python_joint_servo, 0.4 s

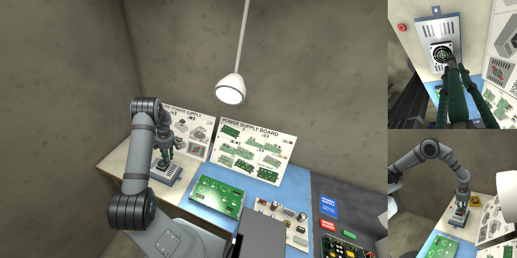R joints 13 54 54 88 -12 44 -113, 376 -426 105, 0 0 -100, 57 -82 0, 30. Torso joints 864. Base. Camera -25 92 887, 32 -69 -65, -91 -42 0
arm.servo_j([0.226, 0.950, 0.938, 1.542, -0.201, 0.770, -1.978])
arm.gripper.move(0.030)
torso.move(0.864)
base.move(0.000, 0.000, 0.000)

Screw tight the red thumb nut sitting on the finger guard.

arm.servo_j([0.323, 0.829, 0.909, 1.610, -0.191, 0.727, -2.716])
